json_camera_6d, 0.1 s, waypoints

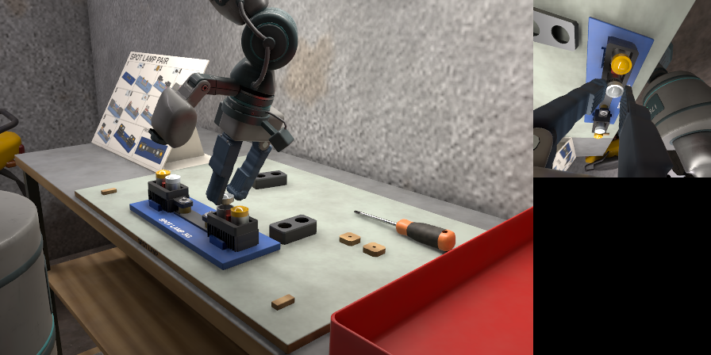R -75 25 776, -32 86 40, -75 2 -66, 25. Base. Camera 362, 0 -95 -30
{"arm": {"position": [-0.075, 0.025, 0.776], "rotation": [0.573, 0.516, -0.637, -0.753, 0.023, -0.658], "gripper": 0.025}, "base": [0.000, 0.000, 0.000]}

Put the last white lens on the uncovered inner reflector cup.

{"arm": {"position": [-0.076, 0.028, 0.777], "rotation": [0.576, 0.507, -0.642, -0.752, 0.019, -0.659], "gripper": 0.021}, "base": [0.000, 0.000, 0.000]}
